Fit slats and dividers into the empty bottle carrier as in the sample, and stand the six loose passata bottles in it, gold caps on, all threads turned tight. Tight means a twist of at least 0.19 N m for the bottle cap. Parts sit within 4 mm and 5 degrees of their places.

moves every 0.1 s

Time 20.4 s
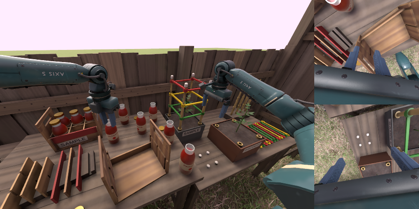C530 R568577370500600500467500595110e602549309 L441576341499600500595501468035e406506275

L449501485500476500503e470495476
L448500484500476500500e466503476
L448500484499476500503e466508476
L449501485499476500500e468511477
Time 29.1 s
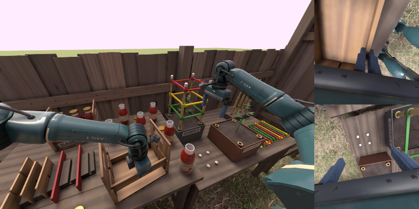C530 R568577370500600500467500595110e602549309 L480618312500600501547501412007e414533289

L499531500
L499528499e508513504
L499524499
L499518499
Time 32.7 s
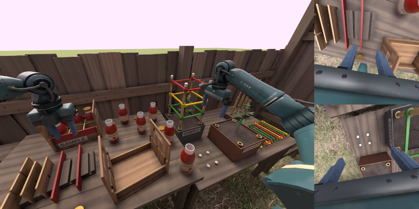C530 R568577370500600500467500595110e602549309 L404581329500600500592500540045e380517258

L474543506500485500500
L485549504501492501500e497518505
L493547502501496501500
L498537500
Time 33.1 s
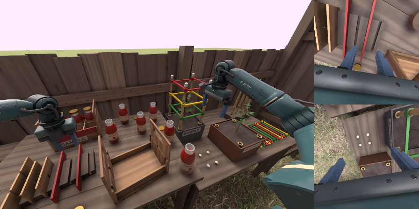C530 R568576370500600500467500595110e602549309 L398601330499600500586501550045e378525260

L499525500
L500513500
hold
hold
hold
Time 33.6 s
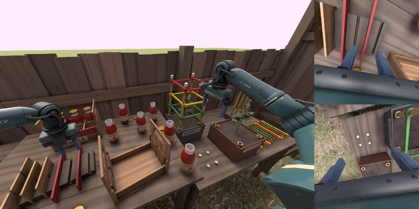C530 R568576370500600500467500595110e602549309 L398606330499600500587501550045e378528261

L500510500500500500493
L500522500500500500481
L500533500
L500538500
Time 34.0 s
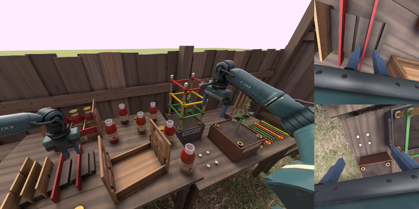C530 R568576370500600500467500595110e602549309 L398614330499600500587501550026e378532263

L500536499
L500530499
L500524500
L500520500
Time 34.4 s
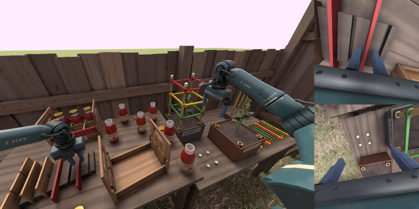C530 R568576370500600500467500595110e602549309 L399628330499600500587501550026e379539265

L500512500
hold
hold
L500500500500500500474
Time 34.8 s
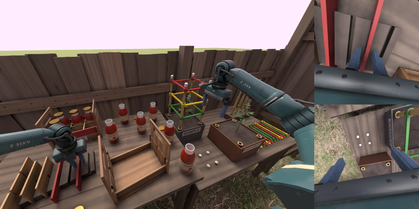C530 R568576370500600500467500595110e602549309 L399631330499600500587501550026e380541266

L500500500
hold
hold
hold
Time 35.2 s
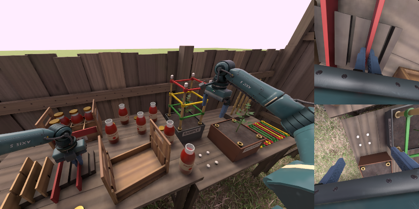C530 R568576370500600500467500595110e602549309 L399631330499600500587501550007e380541266

hold
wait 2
L500488500e500491500
L500474500
L500460501
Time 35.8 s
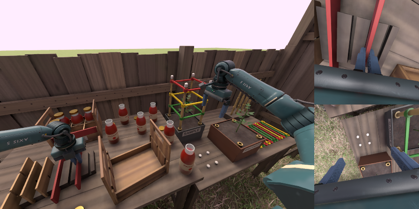C530 R568577370500600500467500595110e603549309 L399626330499600500587501550007e379538265

L500452500
L500444500
L500443500
L502443501499501499500
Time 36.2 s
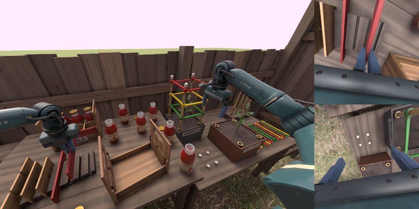C530 R568577370500600500467500595110e603549309 L399603330499600501587501550007e378528260

L504445501499503499500e504475494
L511446502500506500500
L520449503500511501500
L533461505500519500500
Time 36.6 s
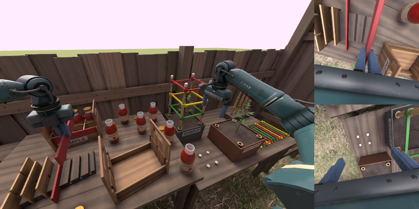C530 R568577370500600500467500595110e603549309 L403580331499600500591501542007e381518259

L545475507500526500500
L553488508500531500500
L556496509500532500500
L556500509500532500500e527498525
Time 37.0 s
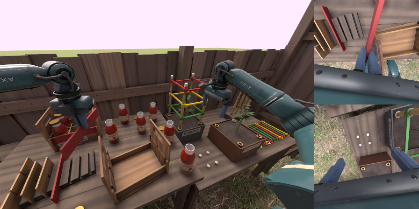C530 R568577370500600500467500595110e602549309 L425573334499600500600501499007e389515268

L556501509500532499500e529499524
L556500508500533499500
L556500508500533500500
L554500509500531500500
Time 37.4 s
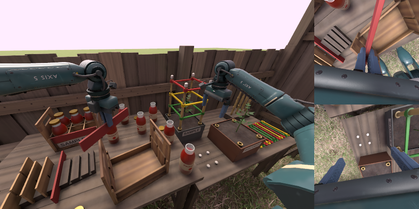C530 R568577370500600500467500595110e602549309 L449573337499600500588501452007e403515278

L551501508500529500500
L535507505500520499500
L518513502500511499500
L505510501
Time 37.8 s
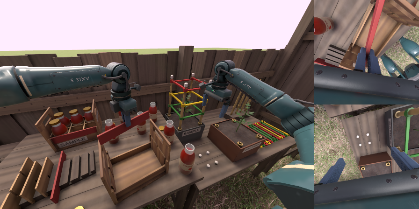C530 R568577370500600500467500595110e602549309 L465576340499600500569500427007e413518285

hold
L500500500
hold
L499502500
L500511500501500500500
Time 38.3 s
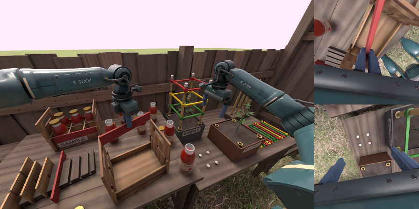C530 R568577370500600500467500595110e602549309 L465577340500600500568500427007e413518285

L500521500501501500500
L497531504500506500500
L494536510500511500500
L492537513500514500500
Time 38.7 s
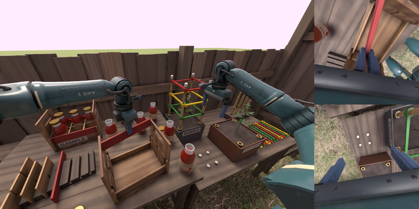C530 R568577370500600500467500595110e602549309 L464589342500600500562500422007e413525287

L492534514501515500500
L494528511501512500500
L497522506500507500500
L499512502
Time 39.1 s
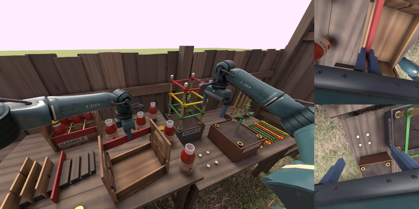C530 R568577370500600500467500595110e603549309 L461602346500600501548501412007e414533289

L500504500
hold
hold
L500505500
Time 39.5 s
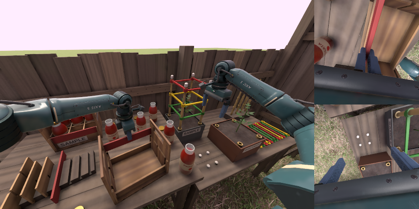C530 R568577370500600500467500595110e602549309 L461603346500600501547501412007e414534289

L500510500
L500513500
L500514500e502504501
L500516500
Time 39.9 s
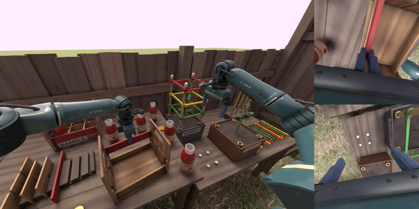C530 R568576370500600500467500595110e602549309 L461609346500600501547501412007e414536289

L500517500
L499521500500500500500
L499522500
L500519500
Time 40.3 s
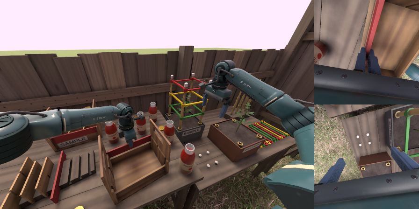C530 R568576370500600500467500595110e602549309 L461617346500600501547501412007e415540290

L500514500
L500507500
hold
hold
L500502499500500500519
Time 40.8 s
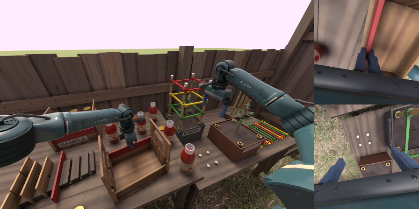C530 R568576370500600500467500595110e602549309 L461620347500600501547501412007e416542290

hold
L500502500
hold
L500498500
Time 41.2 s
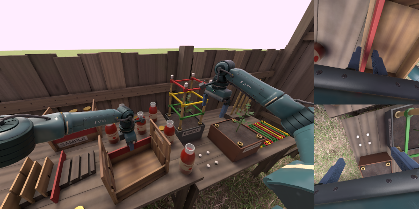C530 R568576370500600500467500595110e602549309 L461620346500600501547501412026e416543290

L500489500
L500476500
L499462500
L497452499500498500500
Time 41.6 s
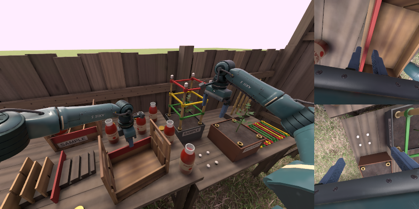C530 R568576370500600500467500595110e602549309 L461611346500600501547501412026e415537289

L493448498500496500500
L489448496500494500500
L482450494499490500500
L475454492499485500505
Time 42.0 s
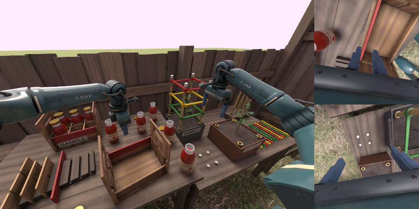C530 R568576370500600500467500595110e602549309 L456589345500600501556501417026e409526286

L466462489500480500500e476476481
L458473486500476500506e471480477
L452485484500473500500e467487474
L449494483499471500503e467494473
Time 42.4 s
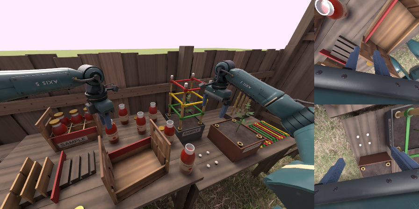C530 R568577370500600500467500595110e602549309 L439576339499600501580501441033e397518276

L448499483499470500500e468497472
L449500483500470500503e471499472
L449500483500470500500e473499471
L448501482499471500503e476500471
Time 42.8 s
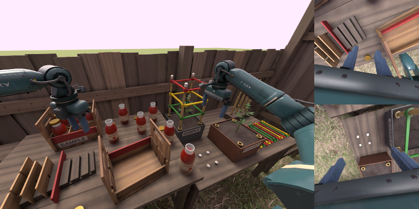C530 R568577370500600500467500595110e602549309 L417576332500600501598500482039e384517263

L448500483499471500500
L449502483500471500503
L451508484500471501500
L454517485499473501500
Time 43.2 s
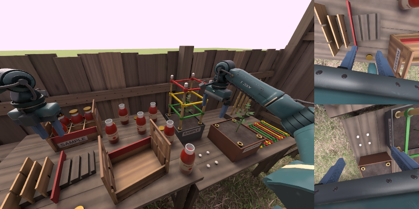C530 R568577370500600500467500595110e602549309 L394577325500600501597500526045e375519251

L463531488499479500500
L473542491500485500500
L484548494500491500500
L492548497500496501500e497515502
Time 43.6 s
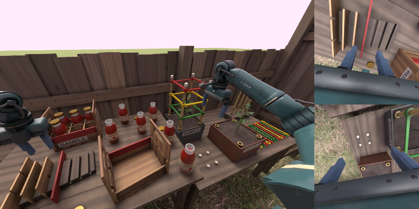C530 R568576370500600500467500595110e603549309 L382593321500600500587500549045e371526247

L498539499500498501500
L500525500
L500513500
hold
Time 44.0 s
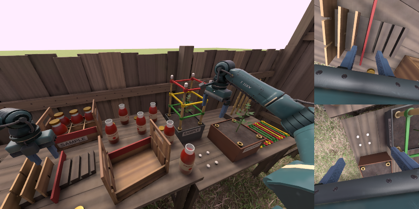C530 R568577370500600500467500595110e602549309 L381606320499600500586501550045e370530249

hold
hold
hold
L500510500500500500493
L500522500500500500481
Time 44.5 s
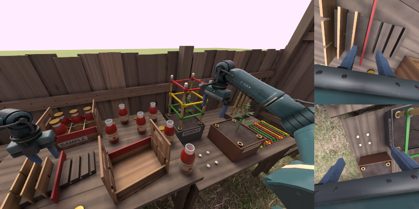C530 R568577370500600500467500595110e602549309 L381607320499600500587501550042e370531249

L500533500
L499537501
L499535500
L500529500
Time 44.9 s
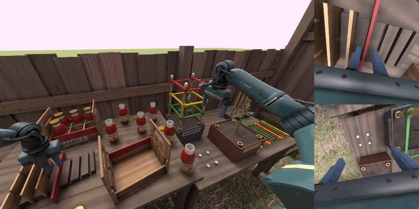C530 R568577370500600500467500595110e603549309 L381622320500600500587501550026e371537252

L500524500
L500520500
L500512500
hold
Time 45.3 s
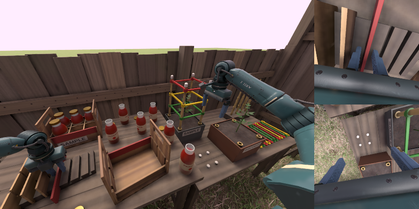C530 R568577370500600500467500595110e603549309 L381631320500600500587501550026e372541254

hold
L500500500501500500474
L500500500
L500500500500500500500
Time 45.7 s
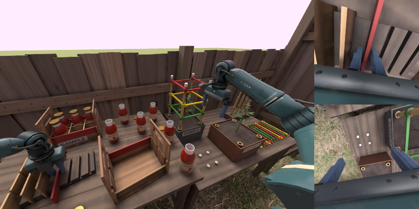C530 R568577370500600500467500595110e603549309 L381631320500600501587500550017e371541254

hold
hold
hold
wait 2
L500489500e500491499
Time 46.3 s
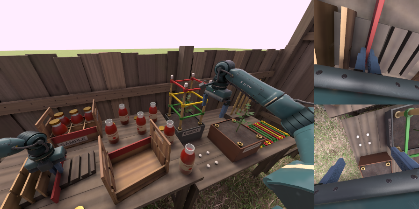C530 R568577370500600500467500595110e602549309 L381631320499600500587500550007e371541254

L500476500
L500463500
L501455500
L500449500
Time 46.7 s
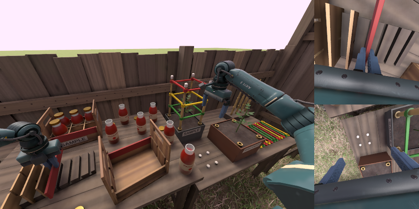C530 R568577370500600500467500595110e603549309 L381617320499600501587500550007e370535250

L500447500
L501447500
L503447501500502500500e503478494
L509448500500504500500e505477497
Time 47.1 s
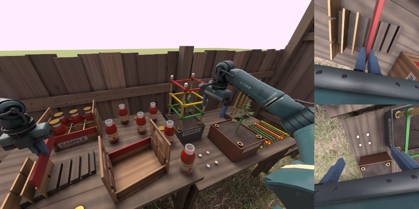C530 R569577370500600500467500595110e603549309 L382594320499600501587500549007e370525246

L517451500499507500500
L528457500499511500500
L538466500500515500500
L546479500500519500500
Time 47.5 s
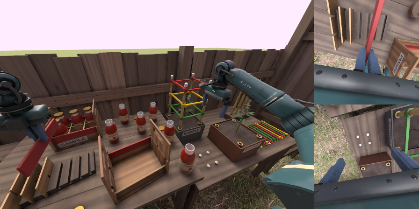C530 R568577370500600500467500595110e602549309 L393575320499600500594501535007e373517247

L551490499500521499500
L553497500500522499500
L554499500500521500500e515491519
L554500500500521500500e517491521
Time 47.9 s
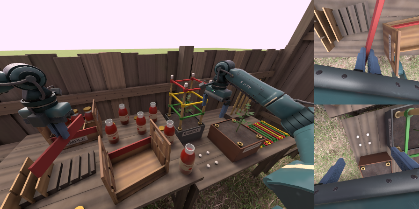C530 R568577370500600500467500595110e603549309 L416572320499600500600501504007e379514254

L554500499500522500500e519493522
L553500499500522499500e520495523
L553500499500521499500e523495524
L553500500500521499500
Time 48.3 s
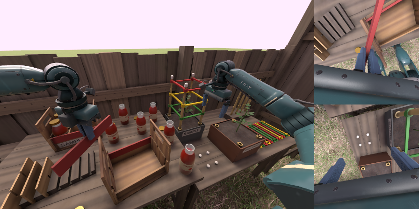C530 R568577370500600500467500595110e603549309 L439573319499600500596501472007e388511264

L554500500500522500500
L554499500500522500500
L553499499500521500500
L551500499500520499500
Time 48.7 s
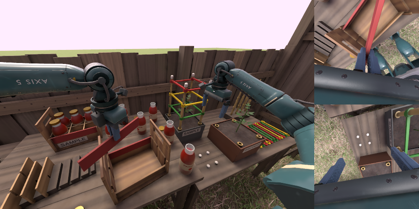C530 R568577370500600500467500595110e602549309 L462573319499600500582501442007e401511275

L546501499500519499500
L532507500500513500500
L516512500500506500500
L505510500
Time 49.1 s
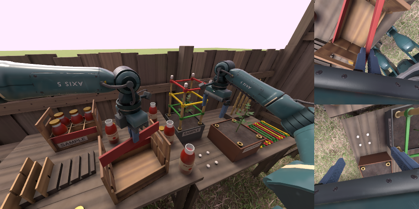C530 R568577370500600500467500595110e602549309 L476575318499600500569501427007e411513281

hold
hold
hold
L500511500501501500500
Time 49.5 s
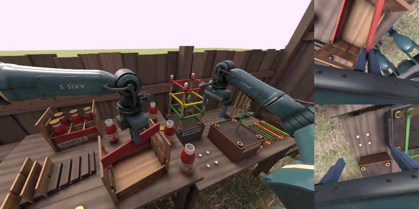C530 R568577370500600500467500595110e602549309 L476577319499600500568501427007e411513282

L500523498e499506502
L502532494500505499500
L505536491500510499500
L507538487500515500500
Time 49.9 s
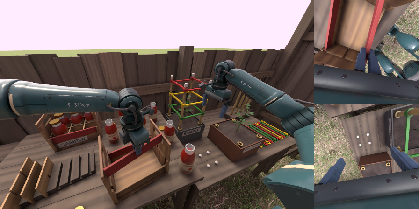C530 R568577370500600500467500595110e603549309 L478591316500600501560500420007e411518284

L508535485500516500500
L506529489500512500500
L503523494500507500500
L501513498
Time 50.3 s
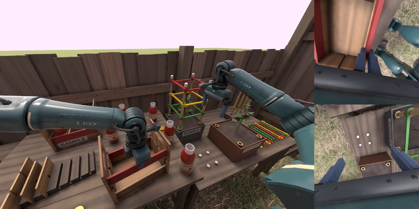C530 R568577370500600500467500595110e602549309 L480603311500600500547500412007e412524286

L501504499
hold
hold
L496505502
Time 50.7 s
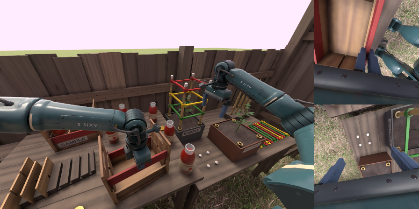C530 R568577370500600500467500595110e602549309 L480603311500600500547500412007e412525286

L493510504
L494513503
L497513500
L498513499
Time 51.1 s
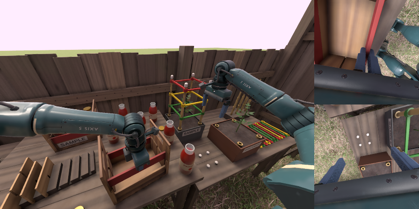C530 R568577370500600500467500595110e602549309 L479607313500600501547501412007e412528287

L499515499
L498523499
L498528499
L499529499e505512504
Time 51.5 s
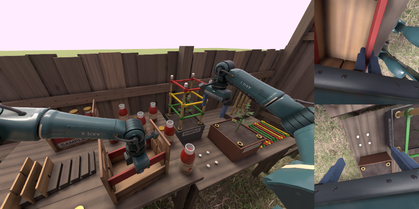C530 R568577370500600500467500595110e602549309 L479614313501600501547501412008e412531288

L499528499
L499527499
L499521499
L499513499
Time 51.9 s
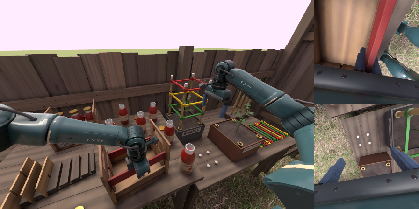C530 R568576370500600500467500595110e602549309 L479620313500600501547501412008e414534289

hold
hold
L499501499
L499492499
L499483499
